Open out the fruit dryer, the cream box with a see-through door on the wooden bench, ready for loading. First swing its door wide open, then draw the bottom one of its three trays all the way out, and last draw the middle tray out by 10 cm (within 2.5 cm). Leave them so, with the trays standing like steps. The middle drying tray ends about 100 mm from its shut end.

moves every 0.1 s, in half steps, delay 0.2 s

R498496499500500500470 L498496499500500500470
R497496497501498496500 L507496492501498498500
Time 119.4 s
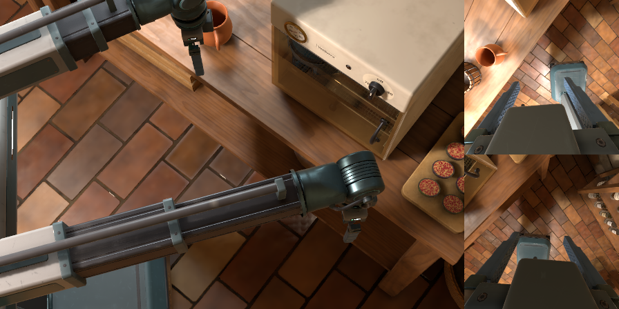C570 R535820336501600500509500400080e510757330 L465820426500600501509501400080e441757416

R496496494501496492500 L523496481500496494500
R495496491501494487500 L541496467500492489500
R495494491502492484500 L554496457501490487500
R494492489504488480500 L565494450502488484500
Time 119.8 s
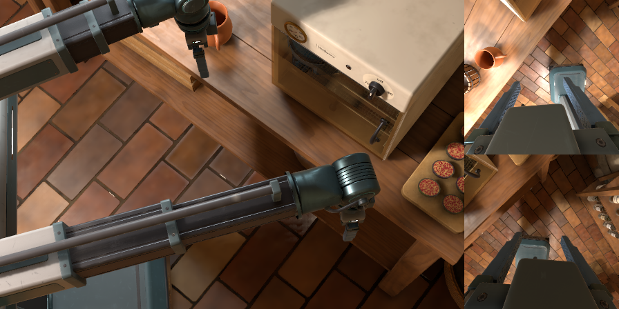C570 R535820335506600501512500401056e506757329 L470820423504600501512500401063e443757413

R493490486505488476500 L573492445503486482500
R493486486506488474500 L579492441505486483500
R493484486506486474500 L579490441505486483500
R493482486506486474500 L579488441504486480500
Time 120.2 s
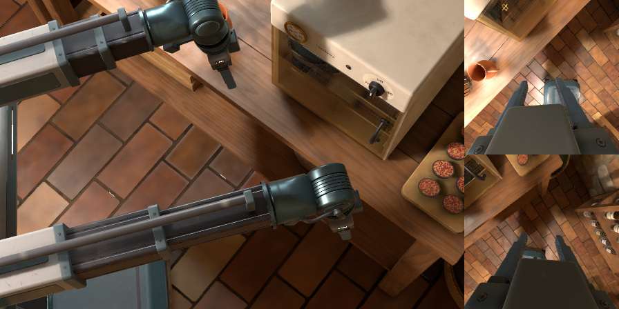C570 R533819333522597505520500402050e495757325 L486819411516599504522501402050e450757402

R493478486508486475500 L579486443505486481500
R492476488508488475500 L579486443505486481500
R492474488508488475500 L579484441505486481500
R491472490510486476500 L577484442507486483500
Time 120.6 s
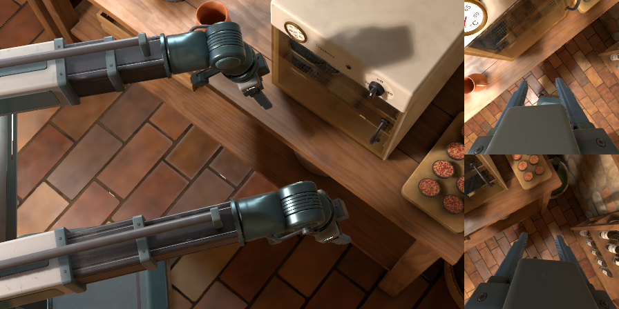C570 R532815330539591512530500405050e483757318 L503817398528595510532501405050e459757389

R489470489510486476500 L577482442507486483500
R489468489510486476500 L579480443507486481500
R489466489511486477500 L576478444507486481500
R491466490511488478500 L570480448508486484500
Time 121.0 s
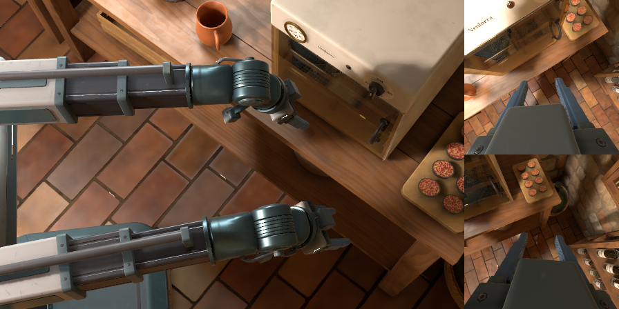C570 R531809328552582523540500408050e473757311 L520814385539590518542500409050e470757374

R490468492510488480500 L563480454508488486500
R491472494508490486500 L549484463506490490500
R493478497506494490500 L534488475503492493500
R494486498505496493500 L519490486502496494500
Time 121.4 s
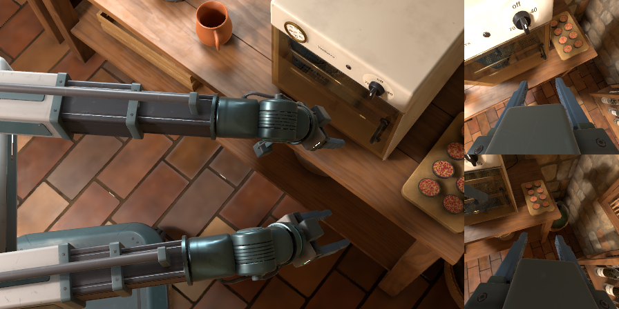C570 R529803326561573533548500412050e466757304 L534811374545585527551500414050e480757361

R496492499
L498496499
hold
hold
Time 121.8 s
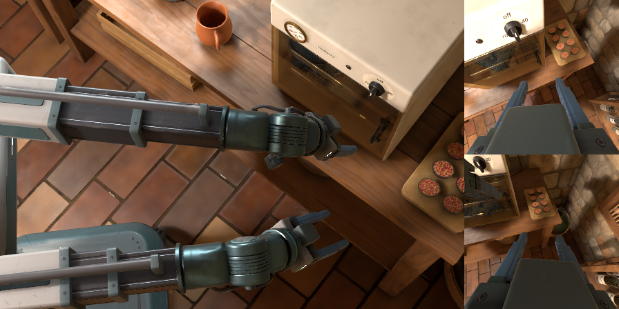C570 R529802326562570535549500413050e465757302 L537810372547584529552500415050e481757359

hold
hold
R495496502 L496496500
hold
L497496501
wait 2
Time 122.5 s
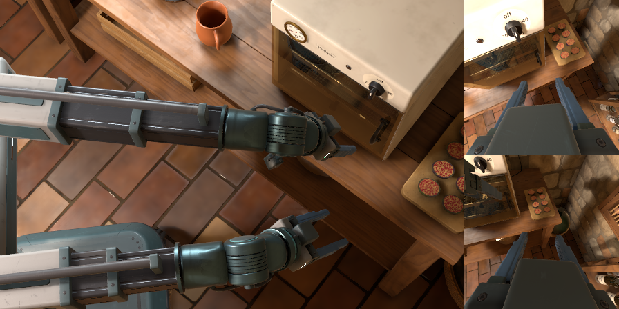C570 R528802326562570535549500413050e464757302 L536810372547584529552500415050e481757359

L497498501
R496504500e500508500 L497504501e500508500
R496516500e500518500 L497514501e500518500
R498528499e500532500 L498528499e500532500
R500538500e502540501 L498538499e502540501
R498548499e506544502 L498550499e506544502
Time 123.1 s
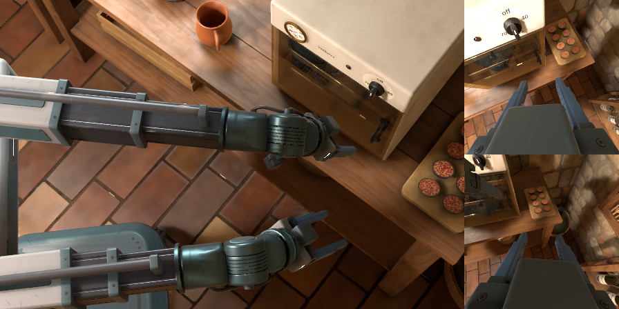C570 R528805326562570535549500413050e464761302 L536814373547584529552500415050e481761359

R497554501e505546504 L497554501e507546503
R497552501e505544504 L497552501e506544502
R497550501e504544501 L496552500e504544501
R496548499e502544501 L496550499e502544501
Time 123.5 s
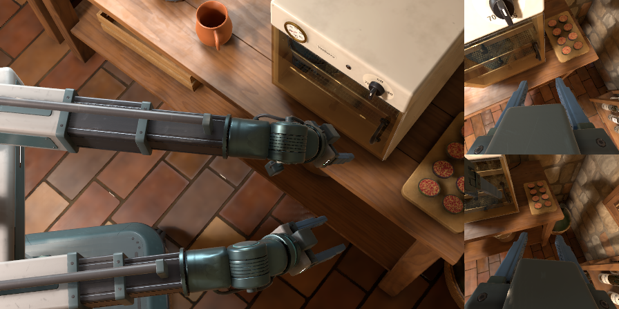C570 R528816326561571535549500413050e465771303 L537824373546584528552500415050e482771359

R498548499e502544501 L498550499e502544501
R498548499e502544501 L498550499e502544501
R497548501e502544501 L497550501e502544501
R497546501e500544500 L497548501e500544500
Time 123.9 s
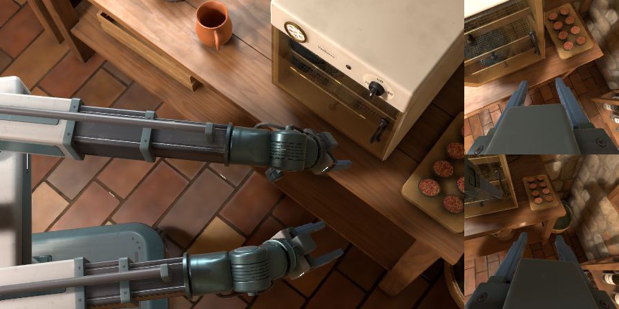C570 R528826326561571534549500413050e465781303 L536834372545585528552500415050e482781359

R498548499e502544501 L497550501e502544501
R498546499e502544501 L498548499e502544501
R498548499e502544501 L498548499e503544499
R497546501e500544500 L498548499e501544498
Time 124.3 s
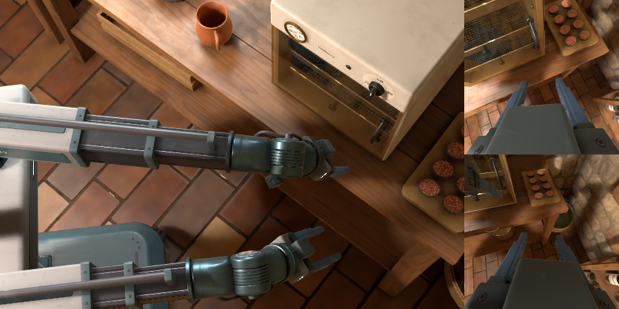C570 R528836326561571535549500413050e465791303 L536844373546585528552500415050e482791359

R497540501e498544499 L498542499e498544499
R497530501e494538498 L497530501e494538498
R498516499e498522499 L497516501e496522499
hold
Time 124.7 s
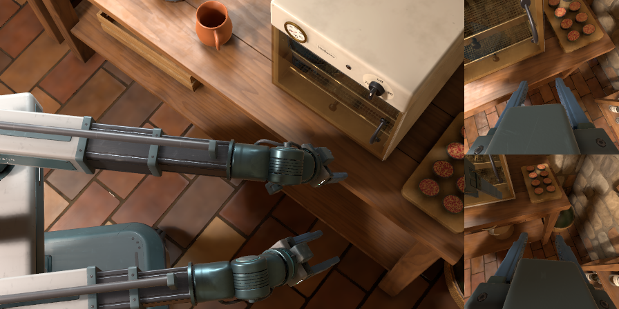C570 R528845326562570535549500413050e464801302 L536853373547584528552500415050e481801359

L498496499
hold
hold
L519500516499500502490
L543502532499500504500
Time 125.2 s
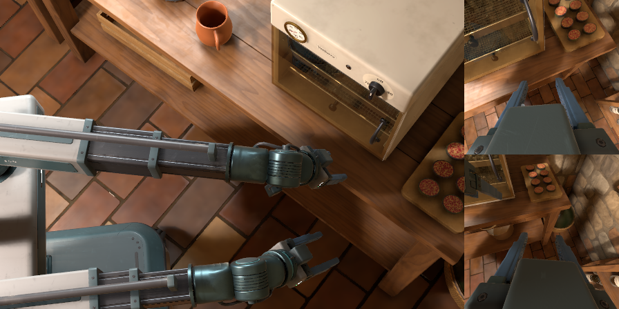C570 R528845326562570535549500413050e464801302 L536854372547584529552500415050e481801359

L562504544496500505500
L568504546496500505500
L562500544
L552498538
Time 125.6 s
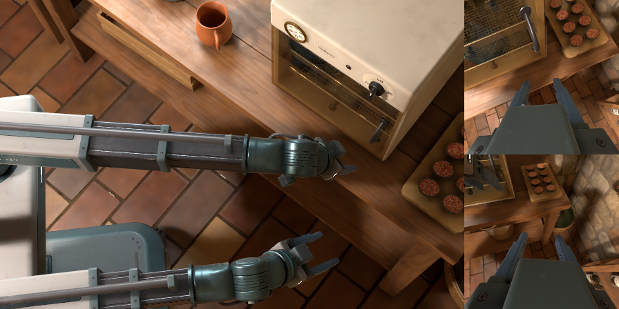C570 R528846326562570535549500413050e464801302 L547855380544585527552500415040e495801367

L537496527500500500500
L525496518
L512496509
hold
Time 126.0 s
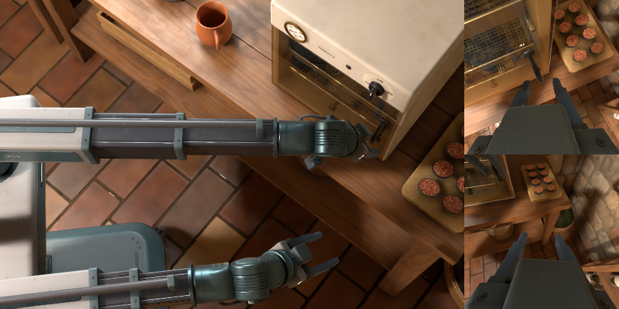C570 R528846326562570535549500413050e464801302 L557856386543586527552500415040e505801372

L498496499
L498496499500500500460
hold
hold
hold
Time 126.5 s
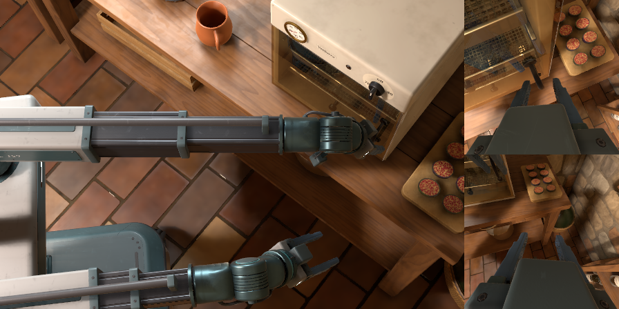C570 R528846326562570535549500413050e464801302 L559856387543586527552500415040e505801372

hold
hold
hold
hold
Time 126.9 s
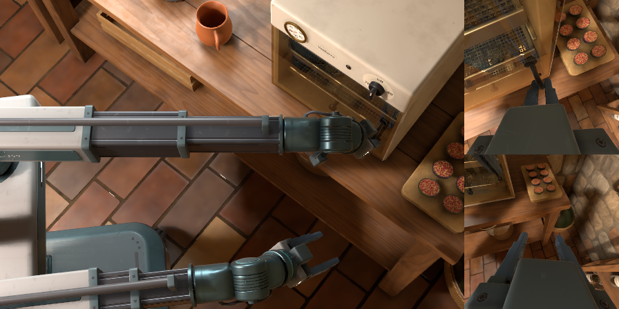C570 R528845326562570535549500413050e464801302 L558856388543586527552500415010e505801372

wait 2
L489496489500506500500
L476496480500512500500
L459496467500518500500
L445496459500522500500
L426496449500528500500
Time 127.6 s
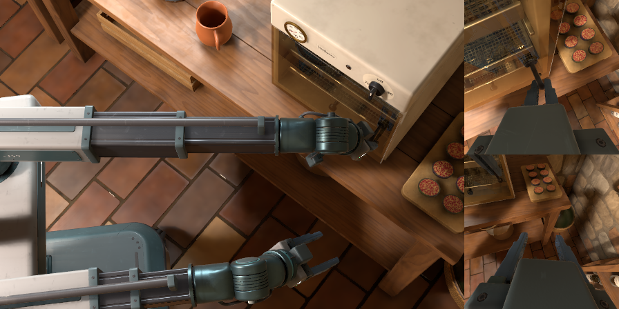C570 R528846326562570535549500413050e464801302 L555856384545586524547500412010e499801371

L412496446500532500500
L403496451500534500500
L402496459500536500500
L407496468500538500500
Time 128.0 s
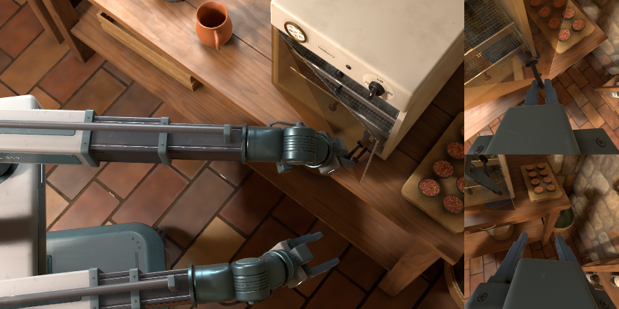C570 R528846326562570535549500413050e464801302 L539856373549586513527500404010e480801367

L413496476500538500500
L418496485500538500500
L421496488500538500500
L425496494500538500500
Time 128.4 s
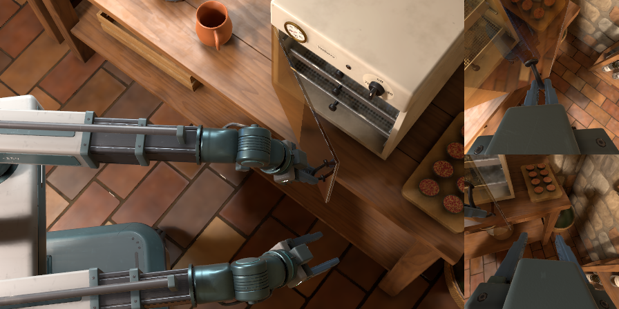C570 R528846326562570535549500413050e464801302 L521856366551586499499500400010e461801370

L430496498500538500500
L433496501501538498500
L434496504501538498500
L435496507501538498500
